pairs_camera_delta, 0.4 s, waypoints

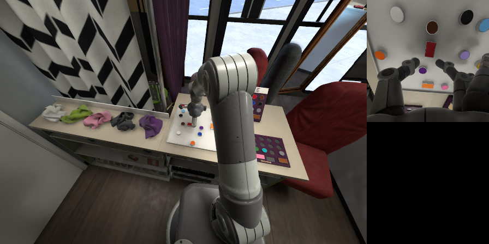R 74 -4 908, 0 61 79, 11 -79 61, 39, tips 0 -32 176, 30 124 157, 0 30 178, -30 116 165. Base. Camera 772, 0 -62 -78

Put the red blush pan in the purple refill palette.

position x=-23 y=+1 z=+14 rotation rx=-0.2 ry=+3.1 rz=+4.2 thumb thumb_x=+0 thumb_y=+0 thumb_z=+0 index index_x=+0 index_y=+0 index_z=+0 middle middle_x=+0 middle_y=+0 middle_z=+0 ring ring_x=+0 ring_y=+5 ring_z=-5
